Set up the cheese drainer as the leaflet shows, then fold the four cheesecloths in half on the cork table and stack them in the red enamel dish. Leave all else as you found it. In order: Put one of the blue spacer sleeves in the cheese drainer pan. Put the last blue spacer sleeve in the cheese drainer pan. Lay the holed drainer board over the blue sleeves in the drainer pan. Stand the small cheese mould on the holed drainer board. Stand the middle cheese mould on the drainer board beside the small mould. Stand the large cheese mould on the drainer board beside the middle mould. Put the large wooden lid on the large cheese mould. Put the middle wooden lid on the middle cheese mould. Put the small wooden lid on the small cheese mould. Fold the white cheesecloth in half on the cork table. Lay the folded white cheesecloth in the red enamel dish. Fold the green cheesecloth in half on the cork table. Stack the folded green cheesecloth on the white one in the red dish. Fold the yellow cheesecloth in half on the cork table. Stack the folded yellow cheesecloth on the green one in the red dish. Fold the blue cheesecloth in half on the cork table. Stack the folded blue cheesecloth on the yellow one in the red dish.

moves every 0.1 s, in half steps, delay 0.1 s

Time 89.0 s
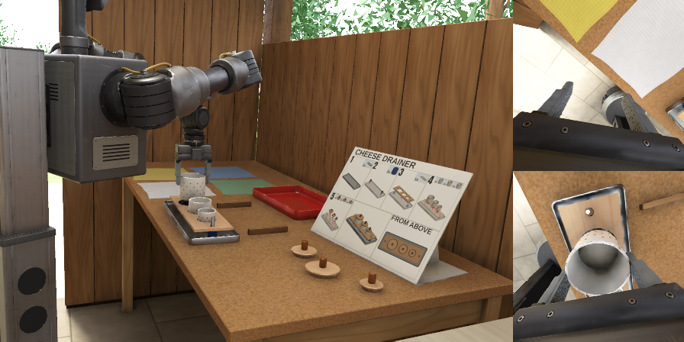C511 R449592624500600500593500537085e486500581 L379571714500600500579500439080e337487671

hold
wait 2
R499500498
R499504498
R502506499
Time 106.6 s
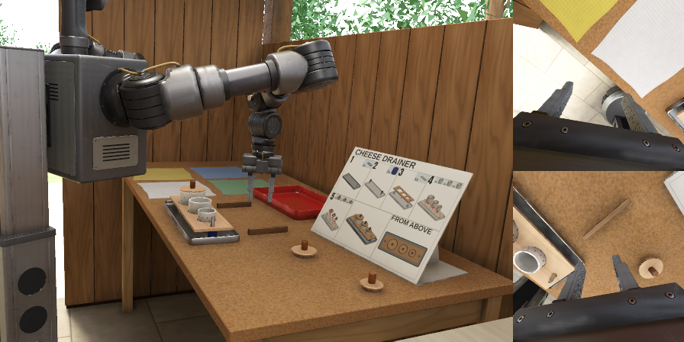C511 R506590573500600500600500495045e529495525 L379571714500600500579500439080e337487671

R573526435e519518422
R573526435
R575526434
R573528433
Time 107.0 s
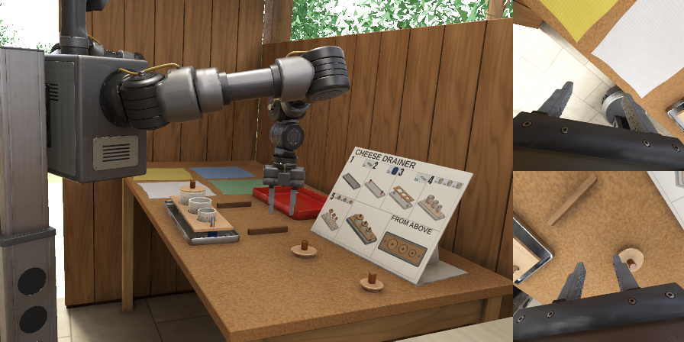C511 R521595560500600500600500495045e534499509 L379571714500600500579500439080e337487671

R568538437
R559548447
R538558466e505544470
R518560485
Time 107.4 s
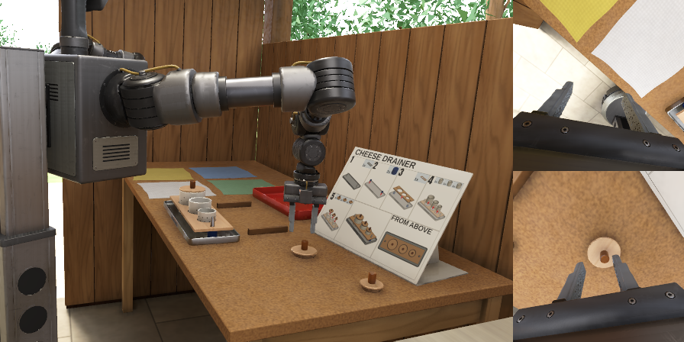C511 R534604548499600500600501495045e535506495 L379571714500600500579500439080e337487671

R505552496
R500538500
R498520501
hold
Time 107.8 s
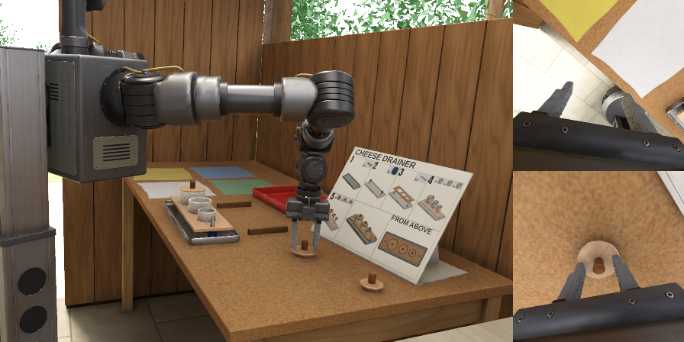C511 R536614547500600500600500495045e536513495 L379571714500600500579500439080e337487671

hold
R500500500500500500494
hold
hold
R500500500500500500494
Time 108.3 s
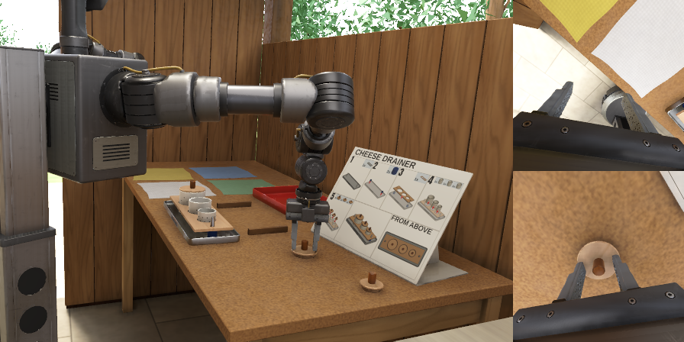C511 R536614547500600500600500495045e536513495 L379571714500600500579500439080e337487671

hold
R500500500500500500494
hold
R500500500500500500494
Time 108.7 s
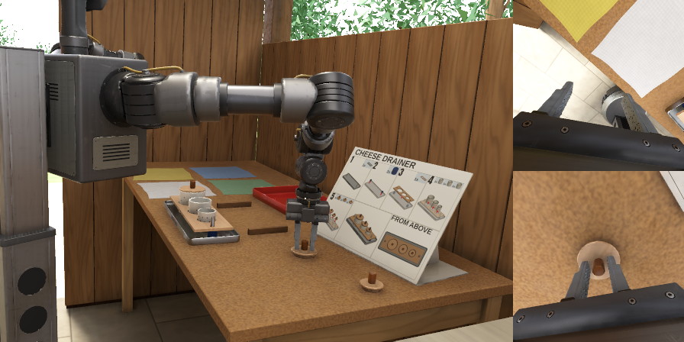C511 R536614547500600500600500495029e536513495 L379571714500600500579500439080e337487671

hold
R500498500500500500494
hold
R500500500500500500494
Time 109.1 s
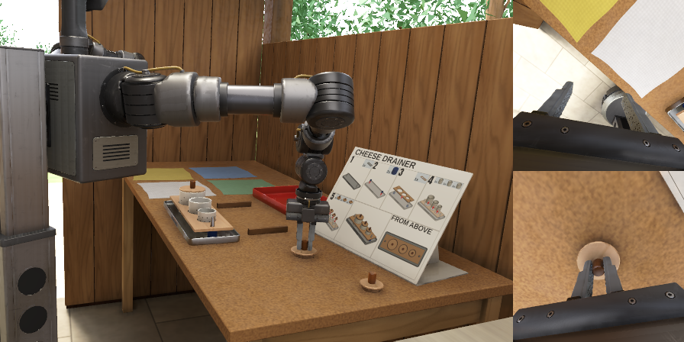C511 R536614547500600500600500495018e536513495 L379571714500600500579500439080e337487671

hold
R500500500500500500494
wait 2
R500484500
R498466501
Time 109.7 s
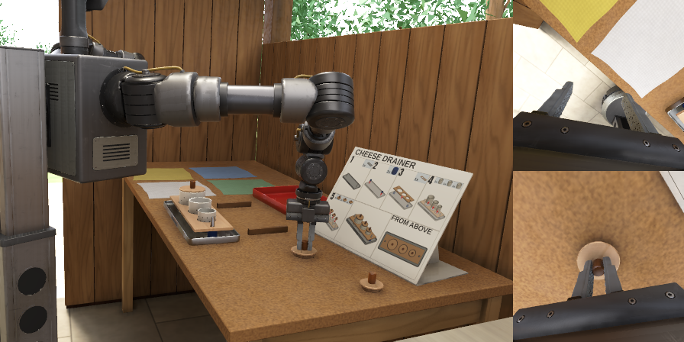C511 R536614547500600500600500495017e536513496 L379571714500600500579500439080e337487671

R494446502
R486436508
R468436521
R447442536
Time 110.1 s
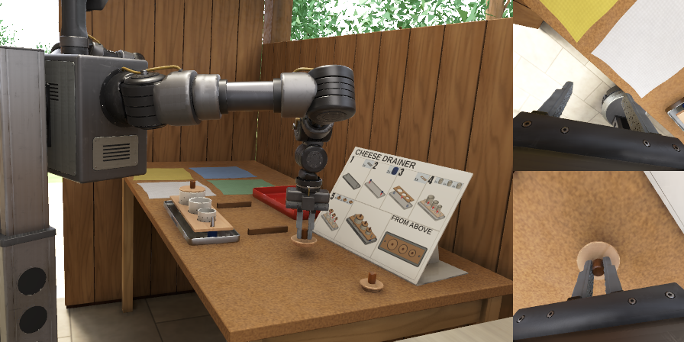C511 R535605548500600500600500495017e536509494 L379571714500600500579500439080e337487671

R432456546
R425464551e494470562
R424468553500500500500e491470570
R426468553e488470569
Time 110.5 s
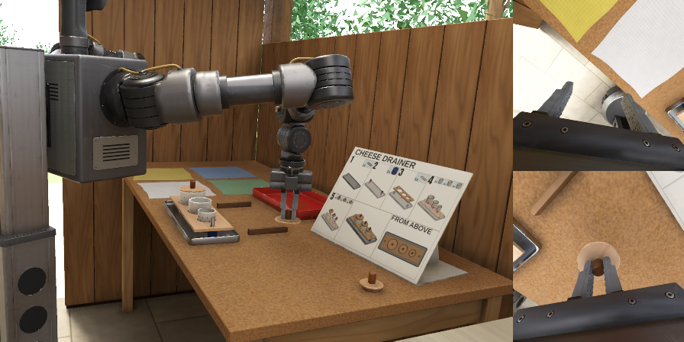C511 R522595557500600500600500495017e535503502 L379571714500600500579500439080e337487671

R423472551e485476572
R423476551e484478573
R423482551e478482580
R422488554e475486583
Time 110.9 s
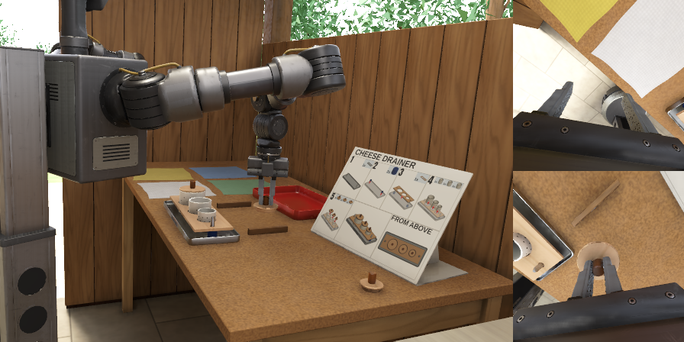C511 R507589567500600500600500495017e532497517 L379571714500600500579500439080e337487671

R420494555e470492587
R420498555e465494587
R422500552
R422500554
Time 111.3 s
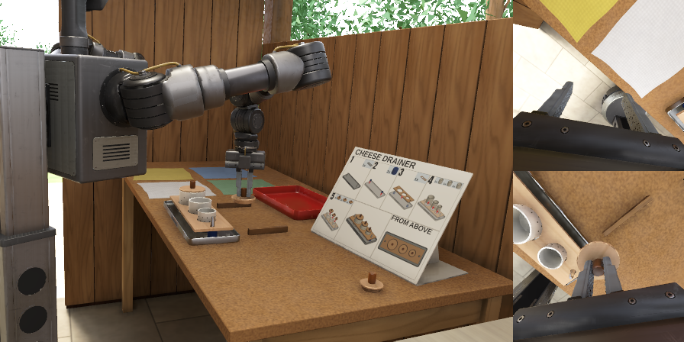C511 R491588578500600500600500495017e526495535 L379571714500600500579500439080e337487671

R420500555
R420500555
R422500552
R423500551e443496569
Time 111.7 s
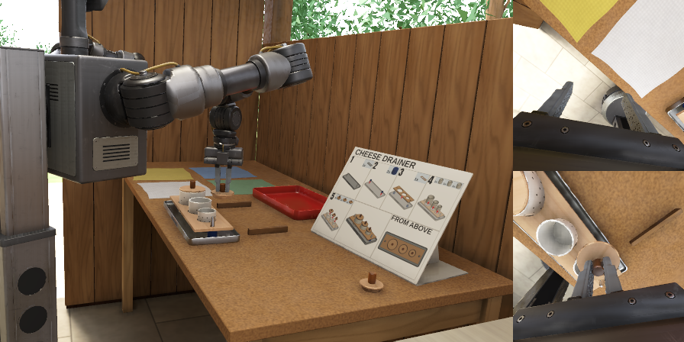C511 R475588590500600500600500495017e516495552 L379571714500600500579500439080e337487671

R432506546
R444510537
R466520522
R487524510
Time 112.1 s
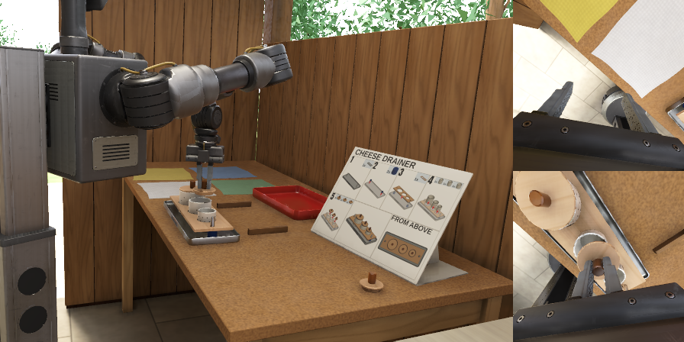C511 R461589599500600499600500495017e505496565 L379571714500600500579500439080e337487671

R498518501
hold
hold
hold
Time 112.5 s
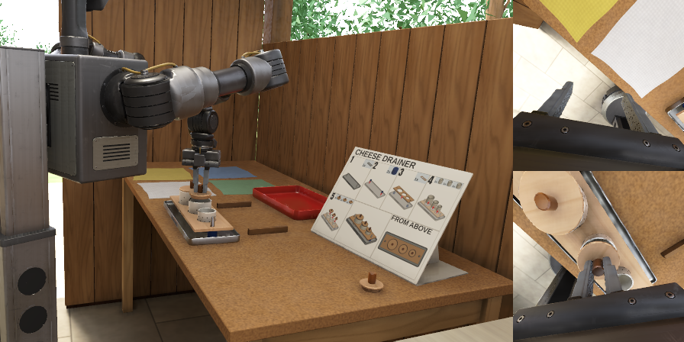C511 R459592600500600500600500495017e504499567 L379571714500600500579500439080e337487671

R500502500
hold
R502506499
R500508500
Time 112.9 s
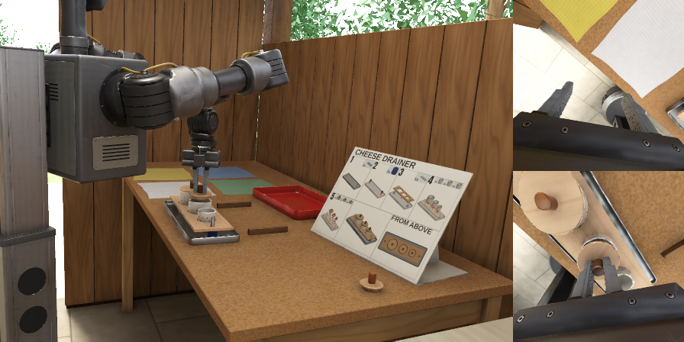C511 R459592600500600500600500495017e504499568 L379571714500600500579500439080e337487671

R500512500
R500512500
R500512500
R500512500
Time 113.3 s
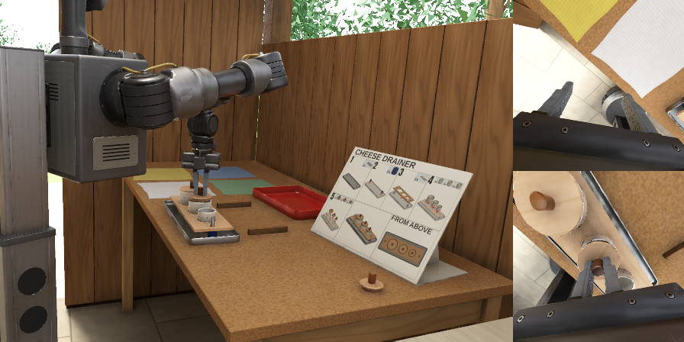C511 R459595600500600500600500495017e504501568 L379571714500600500579500439080e337487671

R500510500
R500508500
R500506500
R500504500
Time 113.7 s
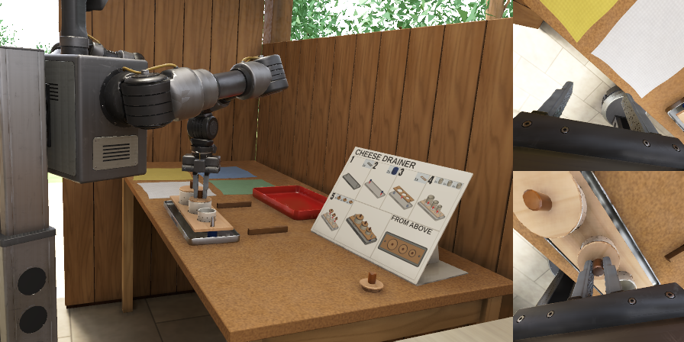C511 R459597600500600500600500495017e504502568 L379571714500600500579500439080e337487671

hold
hold
R500502500500500500525
R500500500
hold
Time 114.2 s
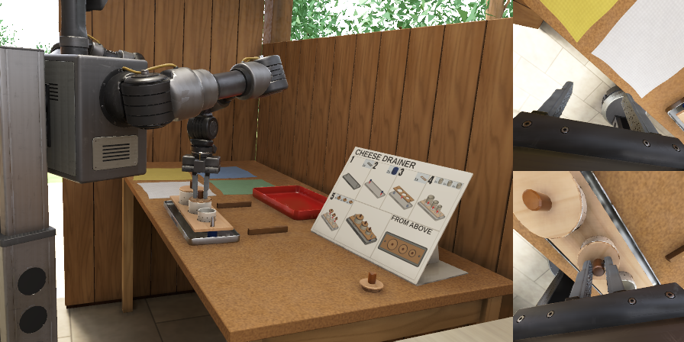C511 R459597600500600500600500495028e504502568 L379571714500600500579500439080e337487671

hold
hold
hold
R502484499
R504466499
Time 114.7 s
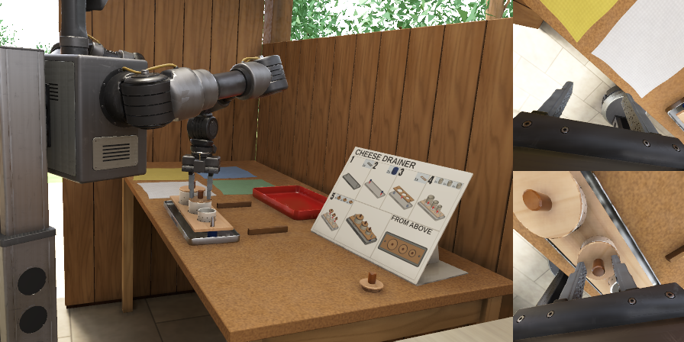C511 R459597600500600500600500495042e504502568 L379571714500600500579500439080e337487671

R510450492500500500503
R520446479
R540460461
R562482444
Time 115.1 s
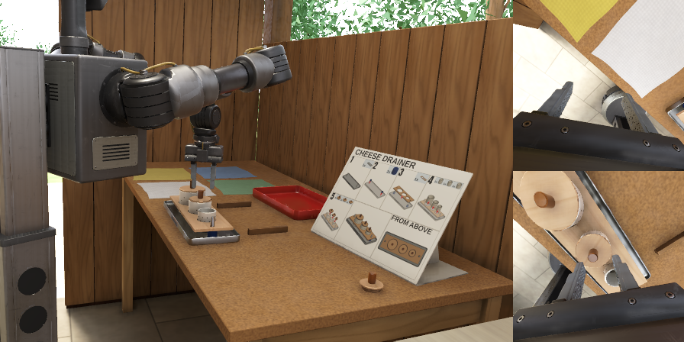C511 R462587598500600500600500495045e506496565 L379571714500600500579500439080e337487671

R573498435e559490425
R575502434
R571502434
R571502434
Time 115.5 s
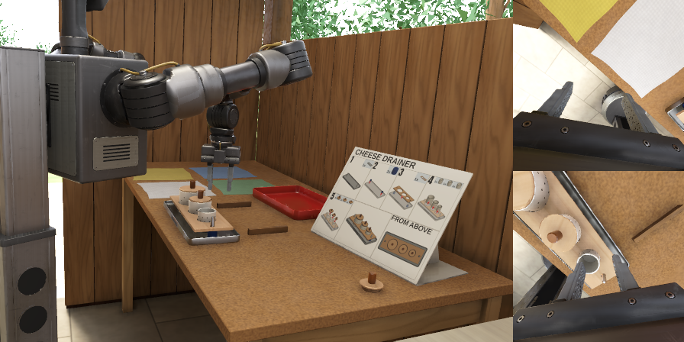C511 R476586585500600500600500495045e517493550 L379571714500600500579500439080e337487671

R571502434
R573502433
R573504435
R573504435e527492405
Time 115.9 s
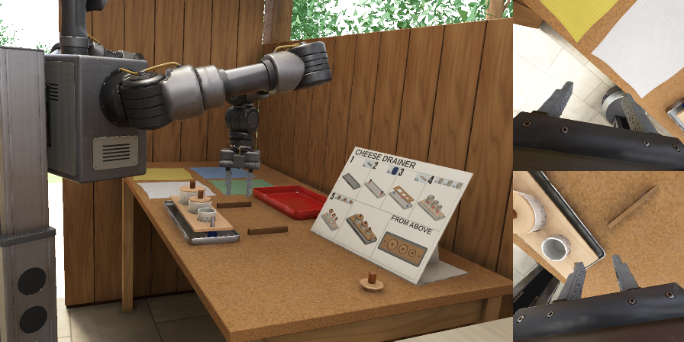C511 R491587572500600500600500495045e527495532 L379571714500600500579500439080e337487671

R573502433e519482405
R569500434e516490404
R569502434e515506402
R573502435
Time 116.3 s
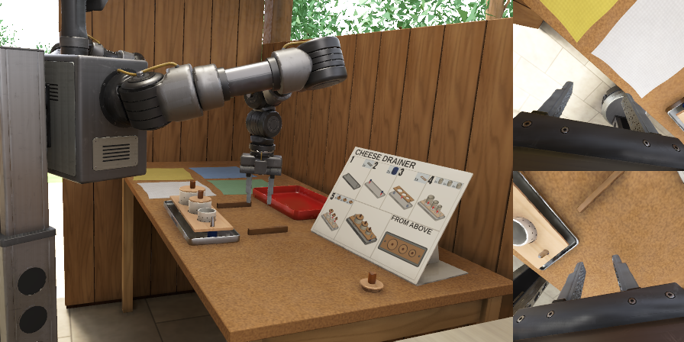C511 R505587558500600500600500495045e532494512 L379571714500600500579500439080e337487671

R573502435
R573502435
R571506434
R571508434
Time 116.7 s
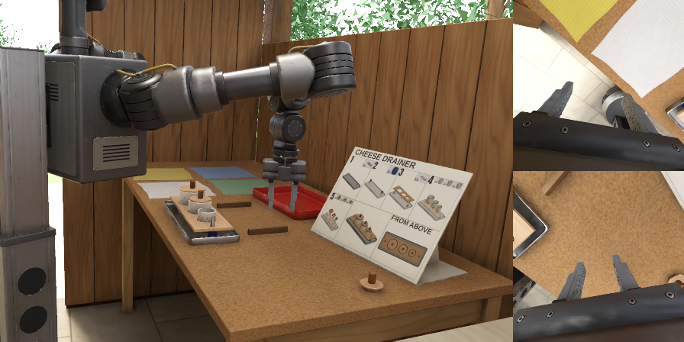C511 R518588547500600500600500495045e534498492 L379571714500600500579500439080e337487671

R571512436e492520424
R571516436e489518433
R571520436
R570518436
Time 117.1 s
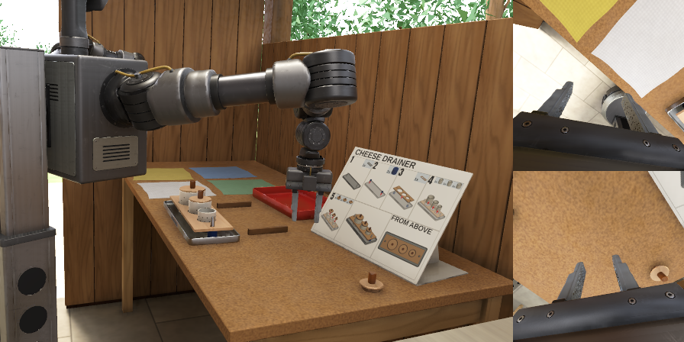C511 R533590533499600500600501495045e532502476 L379571714500600500579500439080e337487671

R570518436
R569520434
R570520436
R570520436
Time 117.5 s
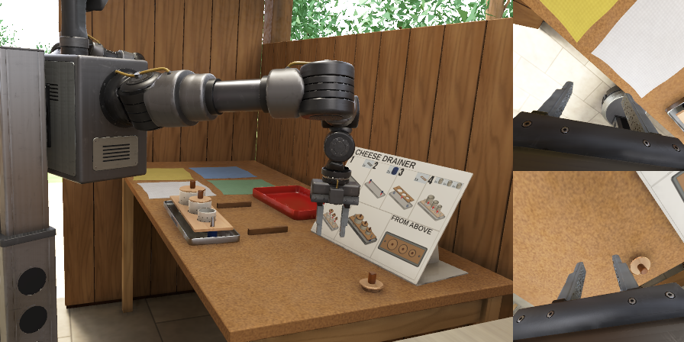C511 R549595518499600500600501495045e530508465 L379571714500600500579500439080e337487671

R571520436
R570522436
R565532442
R558544450
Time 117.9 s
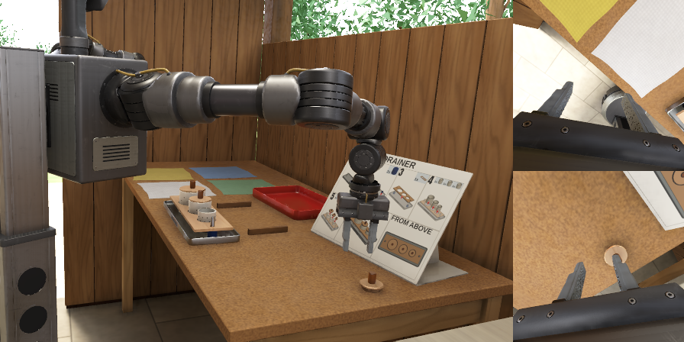C511 R563599505499600500600501495045e528511460 L379571714500600500579500439080e337487671

R537554468
R516558487
R502550499e506522509
R499538503e504522505
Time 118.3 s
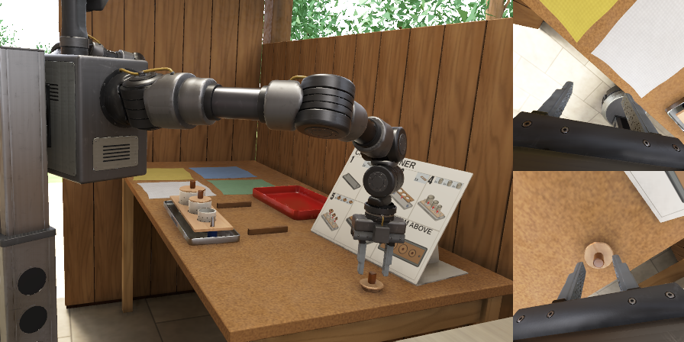C511 R570610499499600500600501495045e529515462 L379571714500600500579500439080e337487671

R500520500
R500506500
R501500502
hold
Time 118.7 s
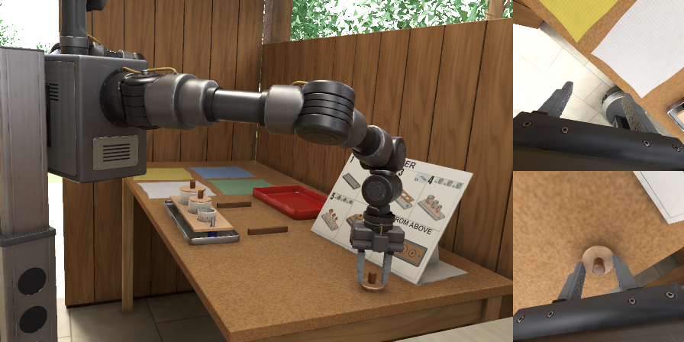C511 R570614499500600500600500495045e529517463 L379571714500600500579500439080e337487671

hold
R500500500500500500494
hold
R500500500500500500494
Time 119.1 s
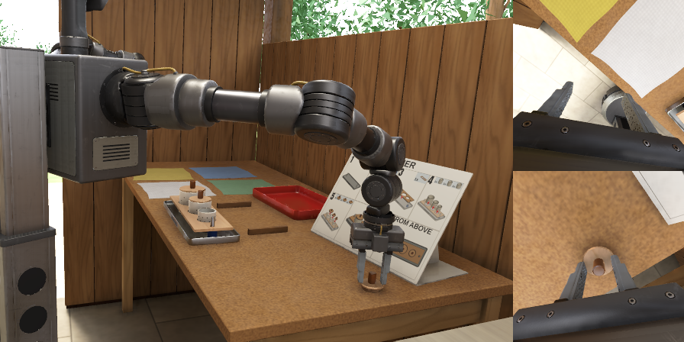C511 R570614500500600500600500495039e529517463 L379571714500600500579500439080e337487671

hold
R500500500500500500494
hold
R499498498500500500494
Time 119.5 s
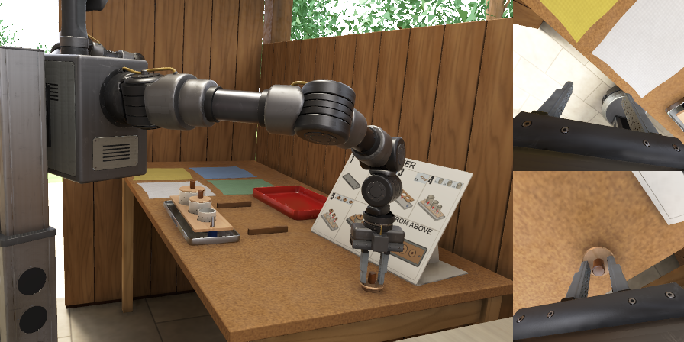C511 R570614500500600500600500495029e529517463 L379571714500600500579500439080e337487671

hold
R498500501500500500494
hold
R500500500500500500494
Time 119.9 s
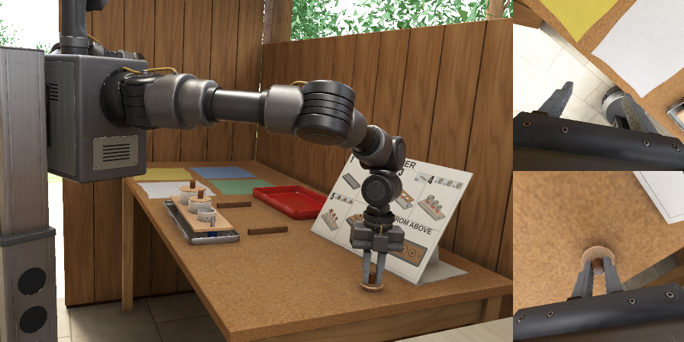C511 R570614500500600500600500495018e529517463 L379571714500600500579500439080e337487671

R500500500
R500500500500500500494
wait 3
R500484500
R498466501
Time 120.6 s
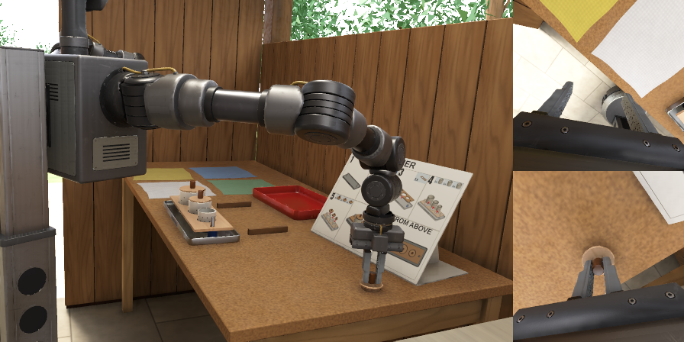C511 R570614500500600500600500495017e529517463 L379571714500600500579500439080e337487671

R493444505
R483434511
R462436530
R440450545
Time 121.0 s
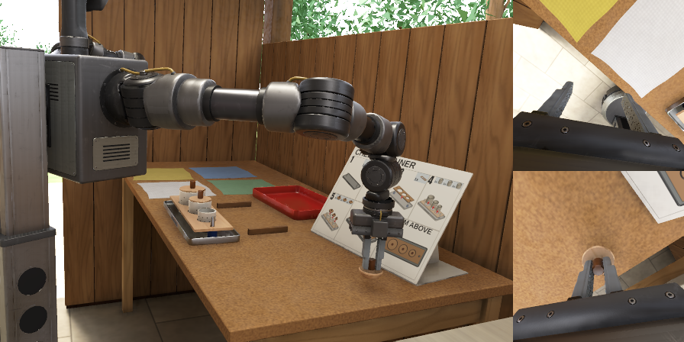C511 R568604501500600500600500496017e528515460 L379571714500600500579500439080e337487671

R428464556
R425472560
R423476560
R421476561e509478524
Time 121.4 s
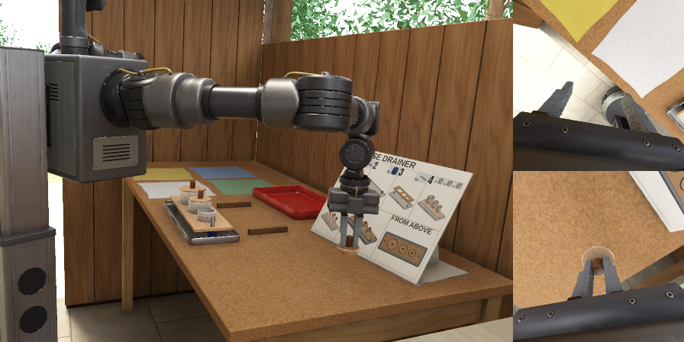C511 R555596511501600500600499495017e528513460 L379571714500600500579500439080e337487671

R419476562e511468534
R420476564e513466540
R419478562e514468552
R419482562e514462559
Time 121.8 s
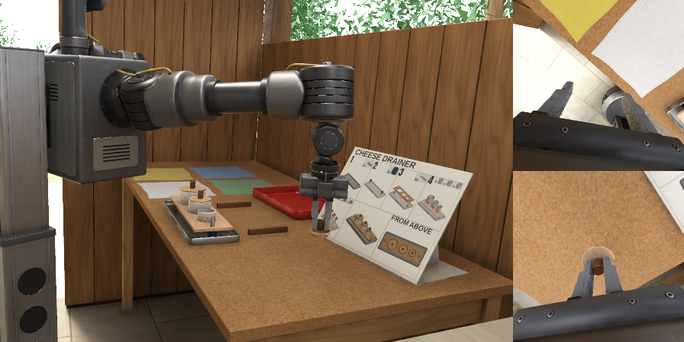C511 R539591523501600500600499495017e530508466 L379571714500600500579500439080e337487671

R419486562e512460570
R420492564e513466577
R418496564e511472584
R418498564e508474591
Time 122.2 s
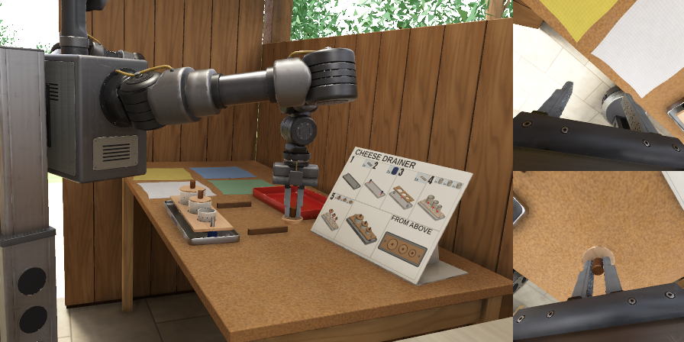C511 R525588534501600499600499495017e533501480 L379571714500600500579500439080e337487671

R417500563
R418500564
R419500562
R419500562
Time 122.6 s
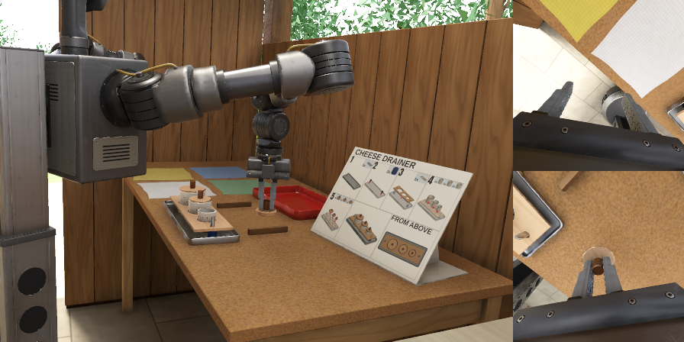C511 R506587549500600499600500495017e534496500 L379571714500600500579500439080e337487671

R419500562e479484611
R419500562e469482613
R419500562e462486612
R419500562e458492607
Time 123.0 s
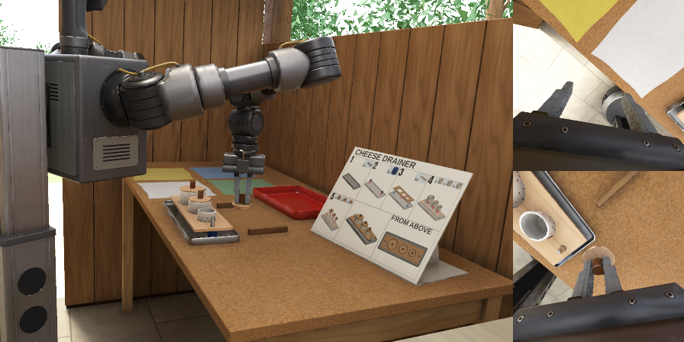C511 R490587562500600499600500495017e529493524 L379571714500600500579500439080e337487671

R422500563e452494603
R423502560e448498598
R434512550e451508584
R448522538
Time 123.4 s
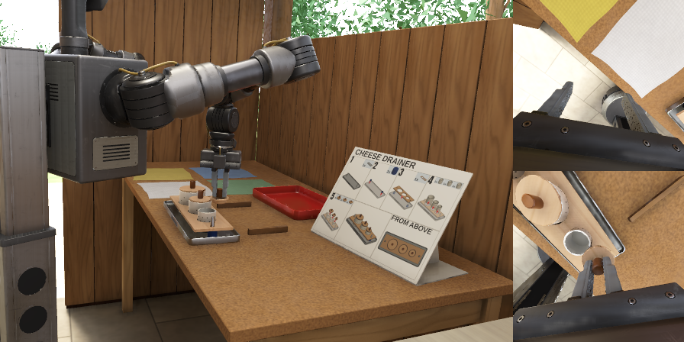C511 R474588574500600499600500495017e519491546 L379571714500600500579500439080e337487671

R472530522
R492530507
R502520499
hold
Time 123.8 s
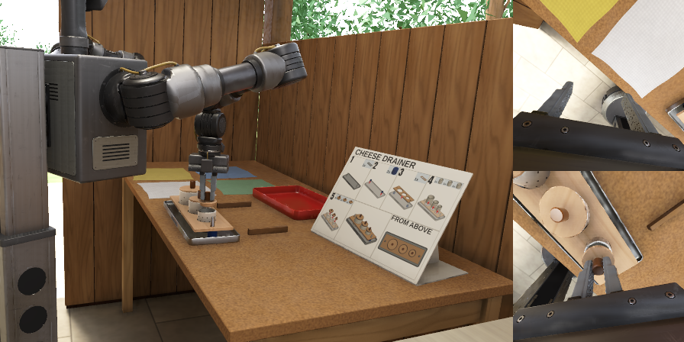C511 R467593580500600499600500495017e514496555 L379571714500600500579500439080e337487671

R500500500502500499500
R498498501
hold
R500500500
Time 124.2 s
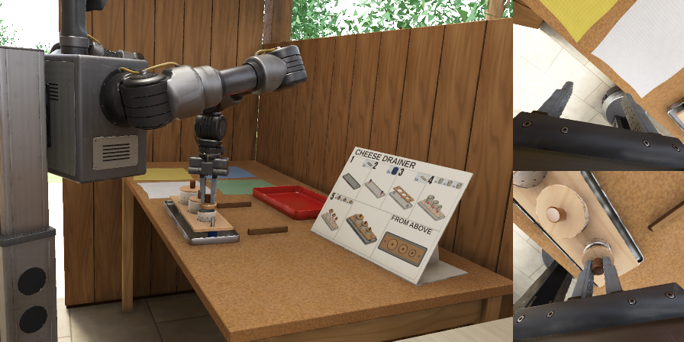C511 R467594580500600500600500495017e515497555 L379571714500600500579500439080e337487671

R500502500
R498504501
R497506499
R497510499
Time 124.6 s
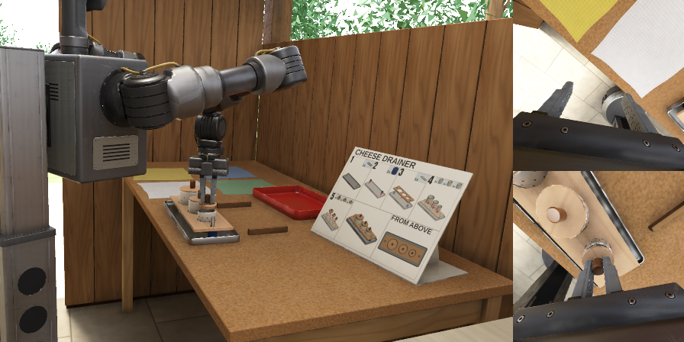C511 R466594580500600500600500495017e514497555 L379571714500600500579500439080e337487671

R499512498
R500512500
R500512500
R500512500
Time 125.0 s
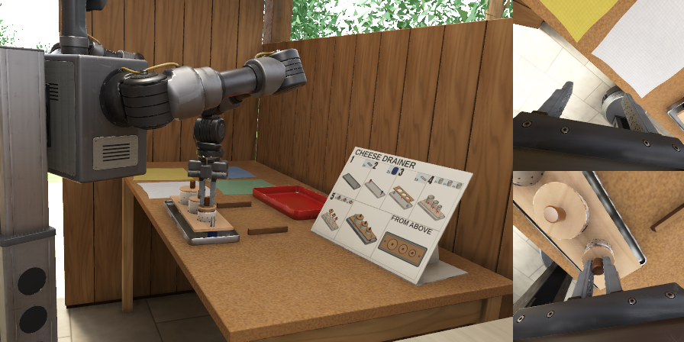C511 R466597580500600500600500495017e514499556 L379571714500600500579500439080e337487671

R500510500
R500508500
hold
R500504500
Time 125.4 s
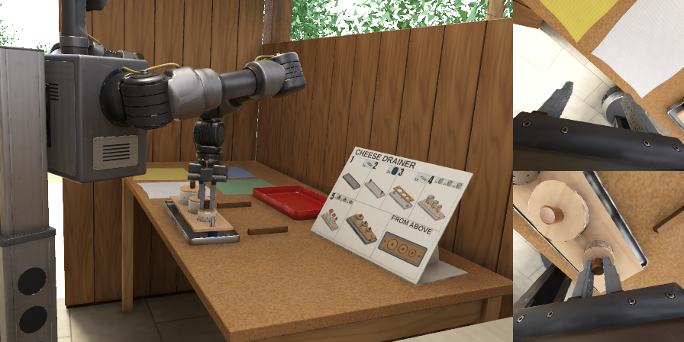C511 R466599580500600500600500495017e514501557 L379571714500600500579500439080e337487671

hold
hold
R500502500500500500525
R500498500
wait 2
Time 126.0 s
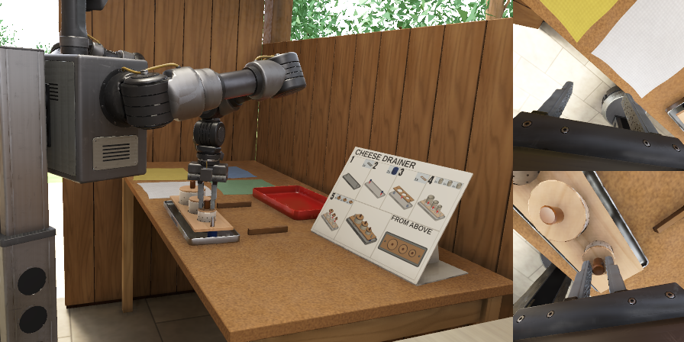C511 R466599580500600500600500495031e514501557 L379571714500600500579500439080e337487671

hold
R499490498 L506500487500494500500
R501478497 L511500474500488500496
R502462499 L518502459500480500500
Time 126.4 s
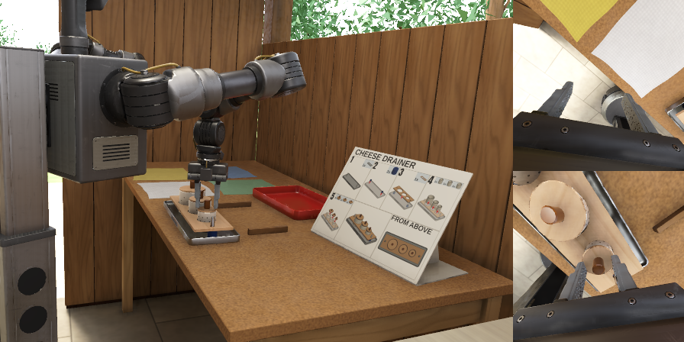C511 R466598580500600500600500495042e514500557 L379571713500600500580500440080e336487671

R500450500 L524502446500474500494
R498444501500496500500e494448485 L528502435500470500497
R499446503500490500500e495446483 L531502430500466500495
R500460504500482500500 L532504427500466500500
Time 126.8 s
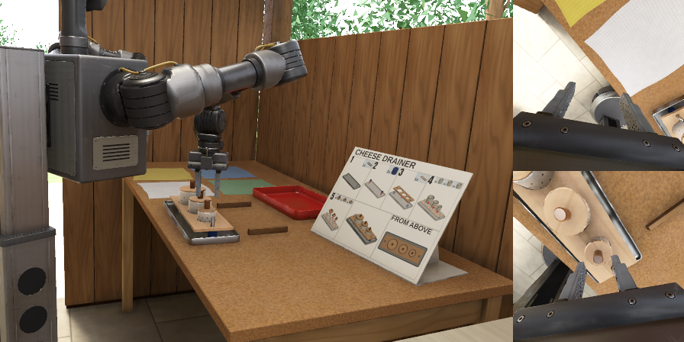C511 R466589580500600500600500496042e514492554 L384571703500600501589500455073e334487671

R500478504500476500500 L534504427499464498497
R500488506498476501500 L534504427497464499500e510494498
R498492507498476501500 L534504427498464501497e519480495
R498492505500476500500 L534504427498466501500e524482495
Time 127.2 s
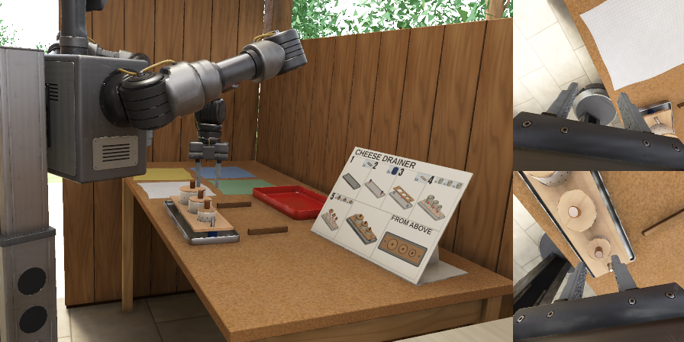C511 R466583581500600500599500511042e513487552 L391572688500600501598500478066e334487671

R500492504500474500500 L533504425499464498496e523492498
R498492505500474500500 L533504425499464498500
R498492507500476500500 L532504427500464500497
R498492505500476500500 L534504427498464501500
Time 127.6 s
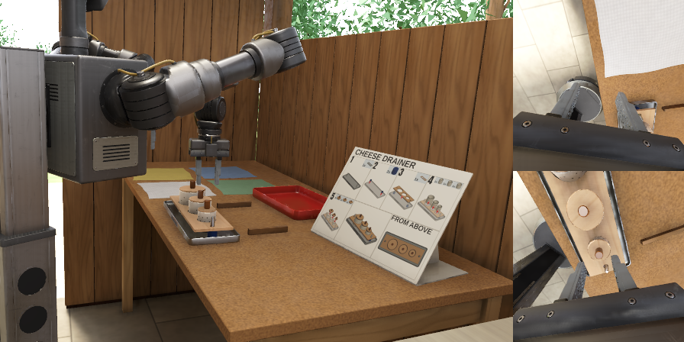C511 R466581582500600500596500529042e512486553 L397573673500600501600500503059e339485670

R500492504500476500500 L534504427498464501497
R500492504500476500500 L534504427497466499500
R500492506500476500500 L534502427499464498497
R498492505500474500500 L533504425500464500500e555490491
